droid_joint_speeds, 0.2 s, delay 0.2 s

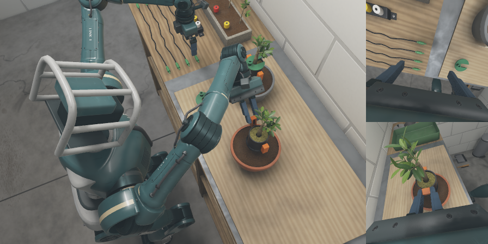R joints 128 -13 -131 59 -63 113 137, 492 -76 1051, 1 -73 -68, -100 -1 0, 17. L joints -27 131 30 98 125 -82 26, 436 343 1013, 0 0 -100, 0 -100 0, 110. Torso joints 295. Base. Camera 189 -452 1922, 10 46 -88, 93 -36 -9

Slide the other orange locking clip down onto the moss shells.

[-0.02, 0.00, -0.01, -0.02, -0.01, -0.01, -0.01, 1.00, -0.02, 0.01, 0.00, -0.01, 0.00, 0.01, 0.00, 0.00, 0.001, 0.000, 0.000, 0.00]
